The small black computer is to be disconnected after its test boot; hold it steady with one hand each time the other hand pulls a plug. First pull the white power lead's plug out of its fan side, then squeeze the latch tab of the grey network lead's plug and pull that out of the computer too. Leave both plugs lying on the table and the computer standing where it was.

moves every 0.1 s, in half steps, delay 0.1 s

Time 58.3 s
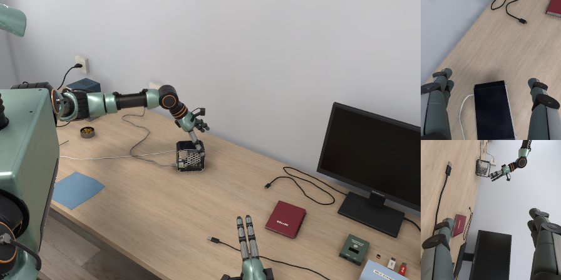C532 R536692435495501600477403500126t500425646i512574647m488574647e462679359 L503697565554583511498514401126t500575645i512426647m488426647e395649534

L468492500489490522500
L469490498491490521500
L471490497493490520500
L472490494492492518500
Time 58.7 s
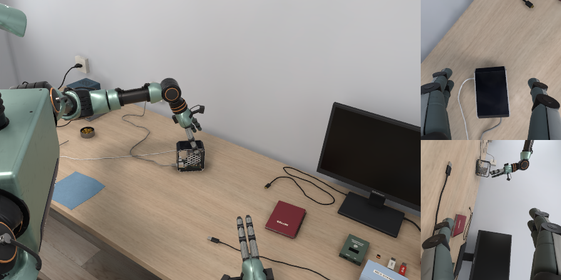C532 R536692435495501600477403500126t500425646i512574647m488574647e462679359 L496696566540592508504507400126t500575645i512426647m488426647e397648535

L474488495492492516500
L475488497493492516500
L477490497495494513500
L481490495496496510500
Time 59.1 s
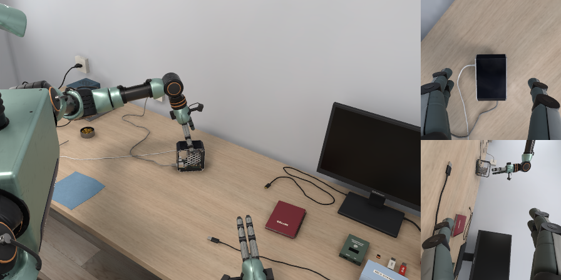C532 R536692435495501600477403500126t500425646i512574647m488574647e462679359 L491694565528596505510502401126t500575645i512426647m488426647e400648535

L483488496498496510500
L485490495497496508500
L490494496498496505500
L492494497499498503500
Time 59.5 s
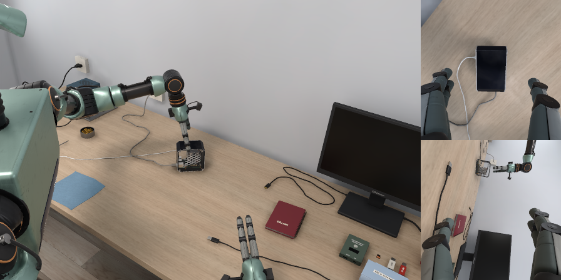C532 R536692435495501600477403500126t500425646i512574647m488574647e462679359 L487693565521598503513500401126t500575645i512426647m488426647e401647535

L495494498499500503500
hold
hold
hold
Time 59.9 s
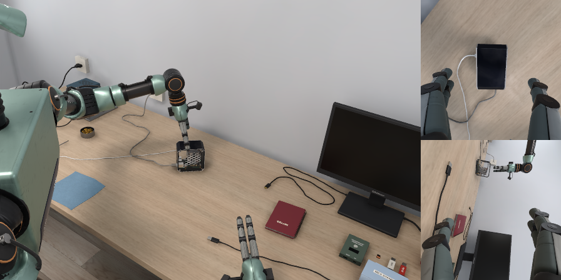C532 R536692435495501600477403500126t500425646i512574647m488574647e462679359 L487692565520598502513500401126t500575645i512426647m488426647e402647535

L497498497
hold
hold
hold
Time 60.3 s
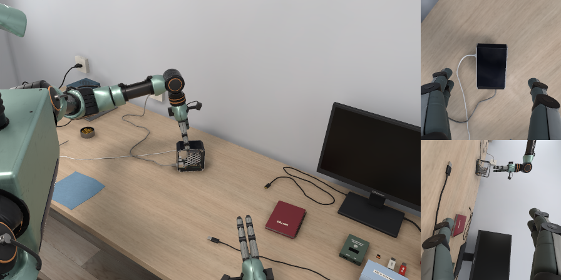C532 R536692435495501600477403500126t500425646i512574647m488574647e462679359 L487693565520598502513500401126t500575645i512426647m488426647e401647535

hold
hold
hold
hold
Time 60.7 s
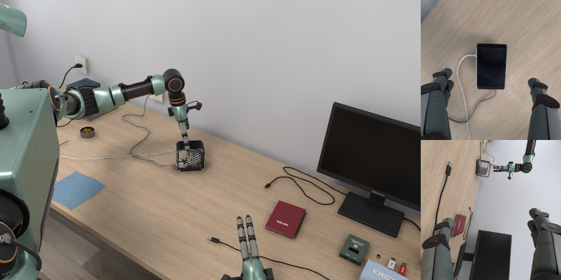C532 R536692435495501600477403500126t500425646i512574647m488574647e462679359 L487693565520598502513500401126t500575645i512426647m488426647e401647535

hold
hold
hold
hold
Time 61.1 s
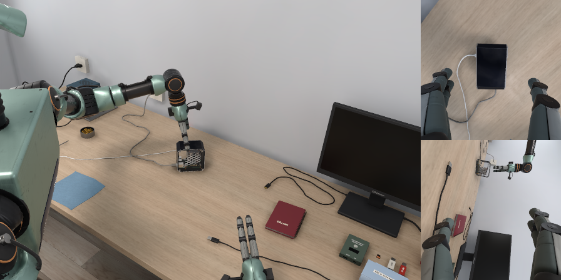C532 R536692435495501600477403500126t500425646i512574647m488574647e462679359 L487693565520598502513500401126t500575645i512426647m488426647e401647535

hold
hold
hold
hold
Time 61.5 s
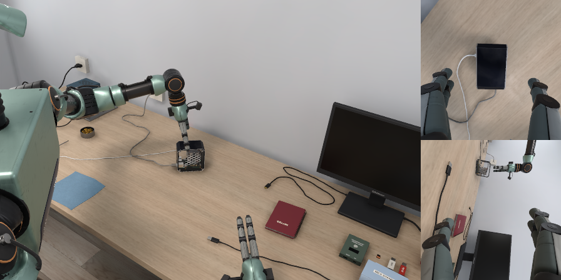C532 R536692435495501600477403500126t500425646i512574647m488574647e462679359 L487693565520598502513500401126t500575645i512426647m488426647e401647535

hold
hold
hold
hold
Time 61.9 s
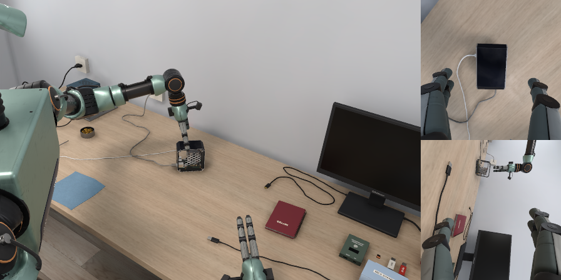C532 R536692435495501600477403500126t500425646i512574647m488574647e462679359 L487693565520598502513500401126t500575645i512426647m488426647e401647535

hold
hold
hold
hold
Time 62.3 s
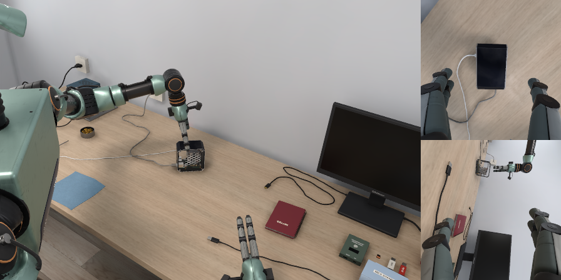C532 R536692435495501600477403500126t500425646i512574647m488574647e462679359 L487693565520598502513500401126t500575645i512426647m488426647e401647535

hold
hold
L494504496500498500500t500497500i500503500m500503500
L490514496t500494502i500505502m500505502
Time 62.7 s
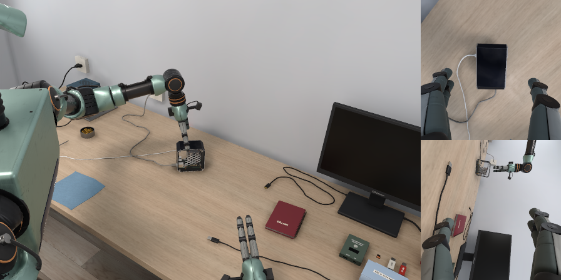C532 R536692435495501600477403500126t500425646i512574647m488574647e462679359 L487693565520598502513500401126t500575645i512426647m488426647e401647535

L487524495500496500500t500497500i500503500m500503500
L487530495t500496501i500503501m500503501
L492532497t500486504i500511503m500511503
L497534497t500497499i500503499m500503499
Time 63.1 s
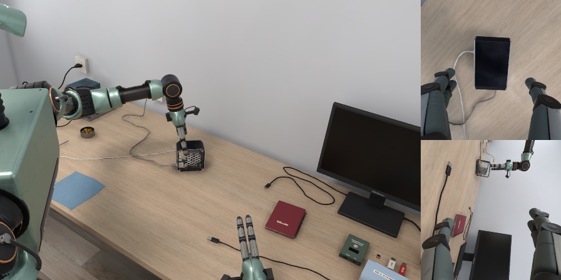C532 R536692435495501600477403500126t500425646i512574647m488574647e462679359 L484699564519598503516500401121t500569647i512431648m488431648e399648535

L498532496
L498530496t500502497i500502498m500502498
L497522499i500502499m500502499
L497512499t500497500i500504500m500504500
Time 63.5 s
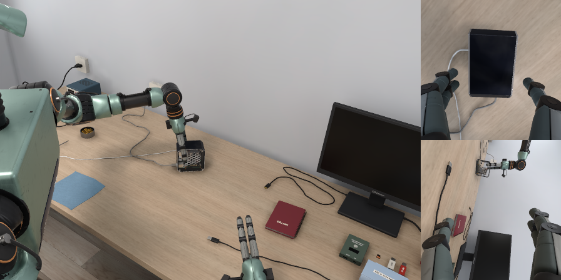C532 R536692435495501600477403500126t500425646i512574647m488574647e462679359 L485706564519598503516499401112t500566646i512436647m488436647e399652533

Li500501500m500501500
Lt500486502i500510502m500510502
Lt500496500i500504500m500504500
Lt500498499
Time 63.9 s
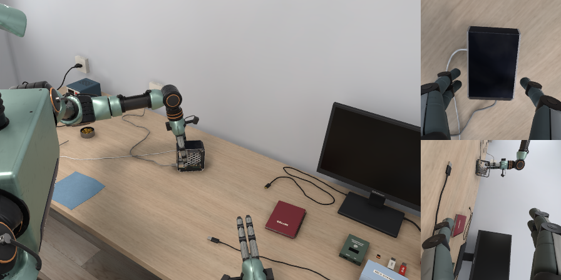C532 R536692435495501600477403500126t500425646i512574647m488574647e462679359 L484707564519598503515500401098t500558647i512442648m488442648e399653532

L499498498t500502499i500501499m500501499
Lt500500499i500502499m500502499
Lt500497499i500503499m500503499
Lt500495500i500504500m500504500
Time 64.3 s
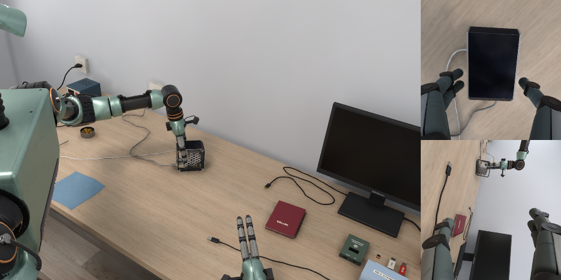C532 R536692435495501600477403500126t500425646i512574647m488574647e462679359 L485708564519598503515500401096t500558646i512445647m488445647e399653532

Li500505500m500505500
Lt500496500i500505500m500505500
Li500505500m500505500
Lt500497500i500505500m500505500
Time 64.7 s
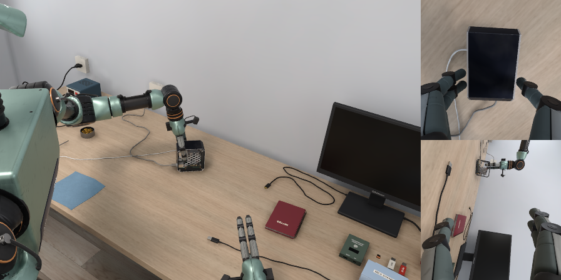C532 R536692435495501600477403500126t500425646i512574647m488574647e462679359 L485708564519598503515500401085t500553646i512450647m488450647e399653532

Lt500497500i500505500m500505500
Lt500497500i500505499m500505499
Lt500496500i500505497m500505497
Lt500496500i500505494m500505494
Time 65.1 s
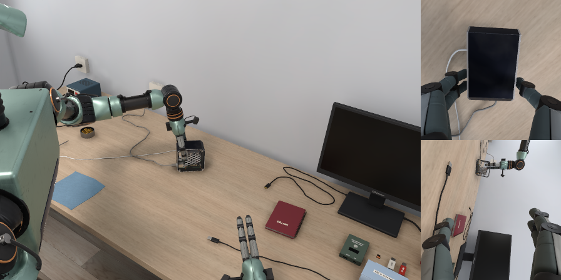C532 R536692435495501600477403500126t500425646i512574647m488574647e462679359 L485708564519598503515500401076t500550645i512456646m488456646e399653532

Lt500496500i500505493m500505493
Lt500496499i500504493m500504493
Lt500496497i500505493m500505493
Lt500495493i500505493m500505493
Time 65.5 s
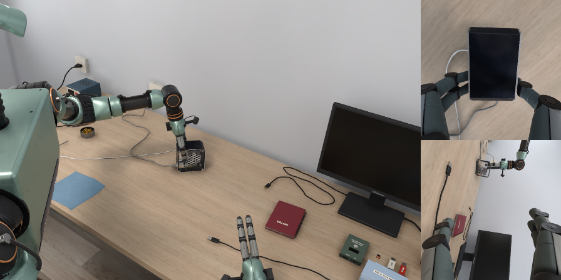C532 R536692435495501600477403500126t500425646i512574647m488574647e462679359 L485708564519598503515500401065t500545645i512462638m488463638e399653532

Lt500497498i500501500m500502498
Lt500490501i500505501m500504501
Lt500479500i500511500m500510501
Lt500468495i500520496m500519497
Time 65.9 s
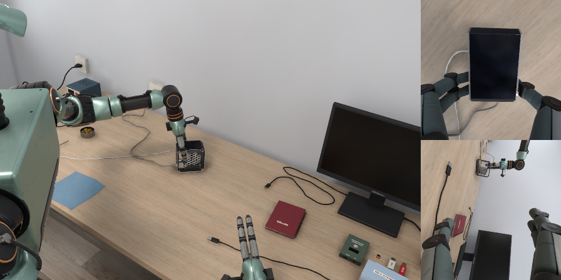C532 R536692435495501600477403500126t500425646i512574647m488574647e462679359 L485708564519598503515500401062t500543643i512464636m488464636e399653532

Lt500468492i500521494m500520495
hold
hold
Li500520495
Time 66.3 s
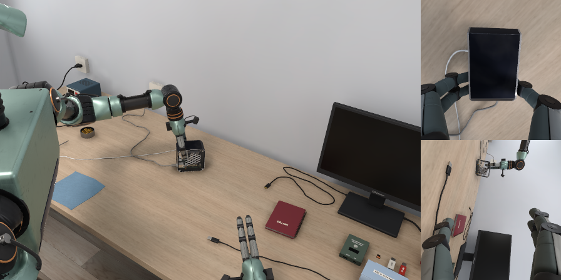C532 R536692435495501600477403500126t500425646i512574647m488574647e462679359 L485708564519598503515500401059t500541644i512464636m488465636e399653532

hold
hold
hold
hold
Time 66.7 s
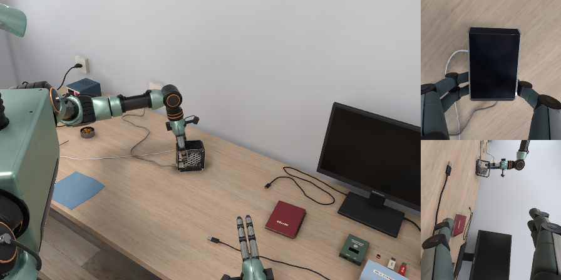C532 R536692435495501600477403500126t500425646i512574647m488574647e462679359 L485708564519598503516500401059t500541644i512464636m488465636e399653532

hold
hold
L497498497502500499500
hold
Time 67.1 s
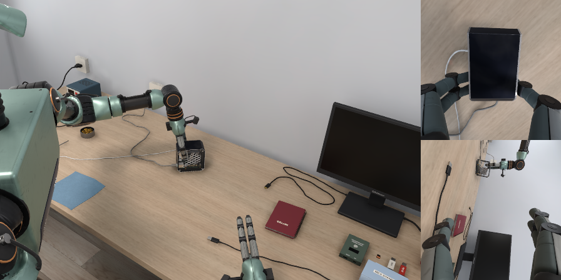C532 R536692435495501600477403500126t500425646i512574647m488574647e462679359 L485708564519598503516500401059t500541644i512464636m488465636e399653532

hold
hold
hold
hold
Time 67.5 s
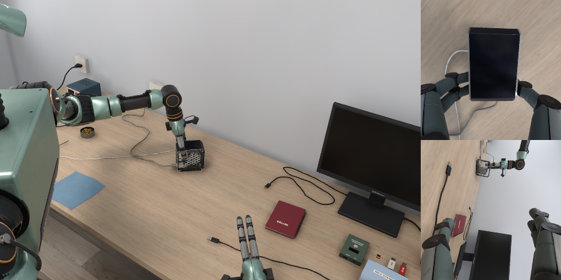C532 R536692435495501600477403500126t500425646i512574647m488574647e462679359 L484708564520598503516500401059t500541644i512464636m488465636e399652533

hold
hold
hold
hold
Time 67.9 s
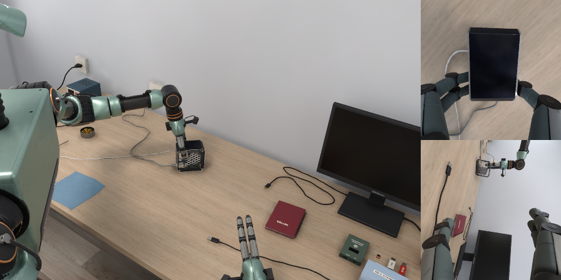C532 R536692435495501600477403500126t500425646i512574647m488574647e462679359 L484708564520598503516500401059t500541644i512464636m488465636e399652533

hold
hold
hold
Lt500468491
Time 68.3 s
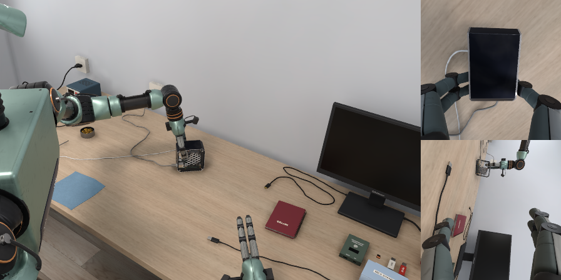C532 R536692435495501600477403500126t500425646i512574647m488574647e462679359 L484708564520598503516500401059t500541644i512464636m488465636e399652533

hold
hold
hold
hold
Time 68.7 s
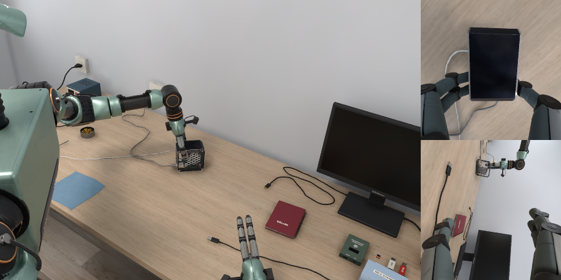C532 R536692435495501600477403500126t500425646i512574647m488574647e462679359 L484708564520598503516500401059t500541645i512464636m488465636e399652533

hold
hold
hold
L501490491
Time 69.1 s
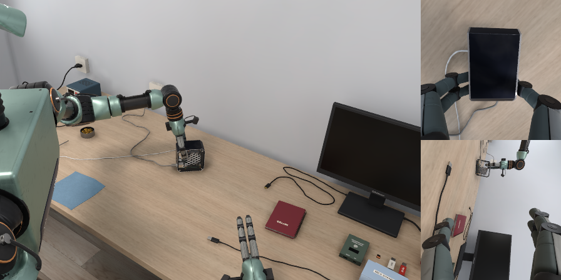C532 R536692435495501600477403500126t500425646i512574647m488574647e462679359 L484708564520598503516500401059t500541645i512464636m488465636e399652533

L504480483501502497500
L511462474501506497500m500519496
L515450463501510497500
L522454450502512495500
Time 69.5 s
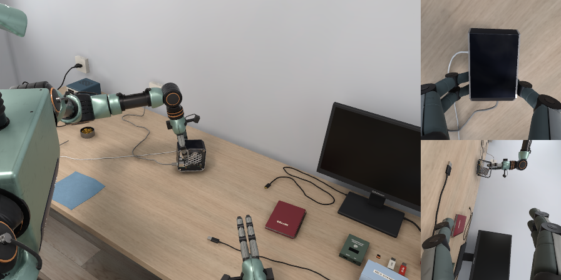C532 R536692435495501600477403500126t500425646i512574647m488574647e462679359 L486703560520598503513500401059t500541645i512464637m488465636e398652533

L528464437502514495500
L535476423501518493500
L538486413501520493500
L539490412501520493500
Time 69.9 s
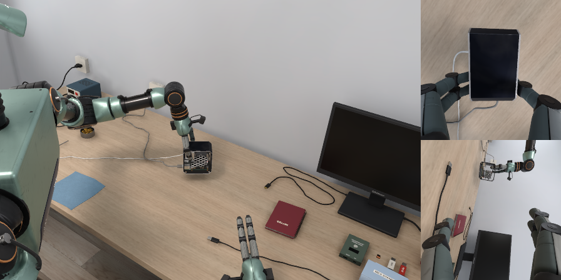C532 R536692435495501600477403500126t500425646i512574647m488574647e462679359 L493697546525597501501501400059t500541645i512464637m488465636e401654531

L539490412501520493500
L539492412501520493500
L539492410501522493500
L539490410501522491500
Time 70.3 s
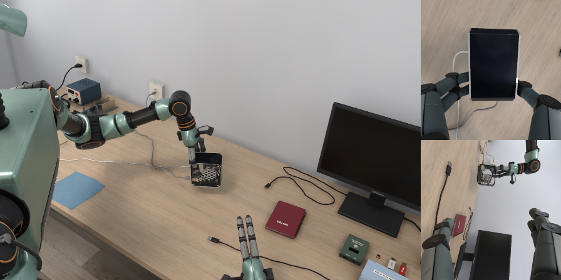C532 R536692435495501600477403500126t500425646i512574647m488574647e462679359 L502696527529596498486503401059t500541645i512465637m488465636e409666521

L540490408501522491500
R498500501 L541492410503520492500
R500502504499500498500 L541492410503520492500
R502504510 L541490412501520493500
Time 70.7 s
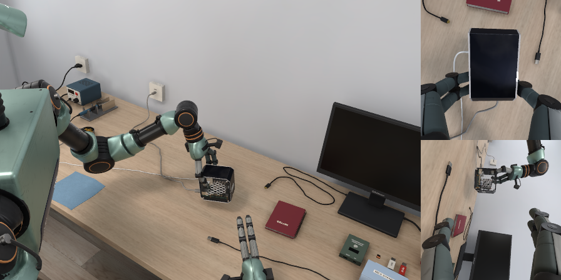C532 R536692435495501600477403500126t500425646i512574647m488574647e462679359 L511695507534594495470505405059t500541645i512465637m488465636e419676505

R502508514499502498500 L539492410501522493500
R501510517497502499500 L539492410501522493500t500468490
R501510519497502499500 L539492410501520491500
R501510519499502498500 L539492412501520491500
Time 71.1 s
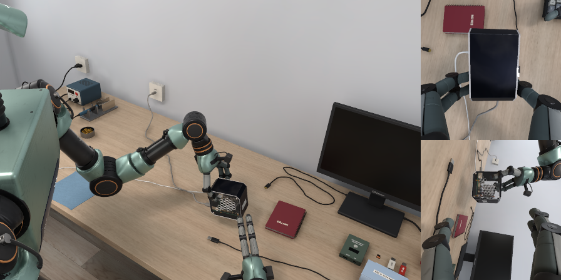C532 R537695439496503600476403502126t500425646i512574647m488574647e463678361 L519694488537592490455508411059t500541645i512465637m488465636e430682485

R501510517499502498500 L537492417501520493500
R502506510 L527492439502514495500
R500502506499502498500 L514494462500508496500
L506494482m500518496
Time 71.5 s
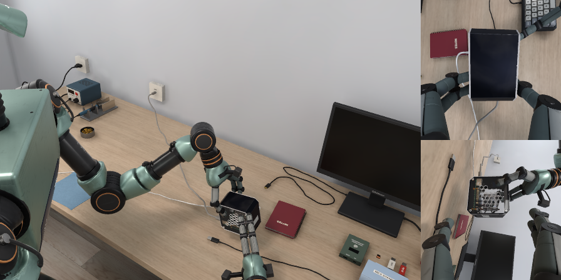C532 R538697442498503600475403502126t500425646i512574647m488574647e464677364 L527693471540591486445512417059t500541645i512464637m488465636e437681465

L500496496499502498500
hold
hold
hold
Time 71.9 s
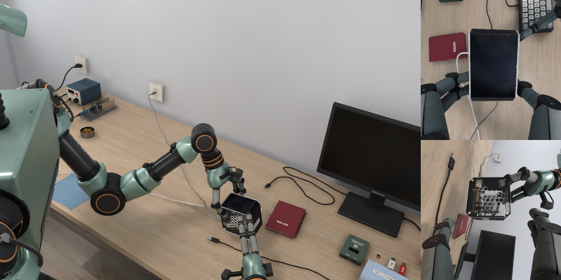C532 R538697443498503600475403503126t500425646i512574647m488574647e464677364 L527693471540590486444512418059t500541645i512464637m488465636e437681465

R497498499
hold
hold
hold
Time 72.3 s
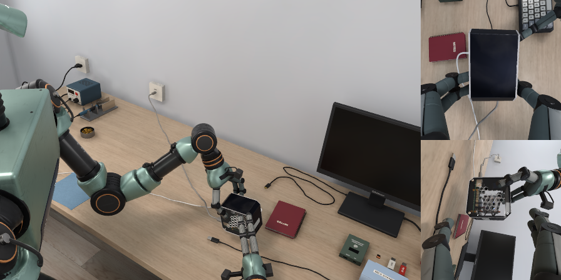C532 R538697443498503600475403503126t500425646i512574647m488574647e464677364 L527693471540591486444512418059t500541645i512464637m488465636e437681465

R497498508t500503501i500498501m500498501
R497498519t500511504i500492503m500492503 L499496498497500497500
R496498532t500505500i500495500m500495500 L500496500496502495500
R496498543 L499496503494504496500
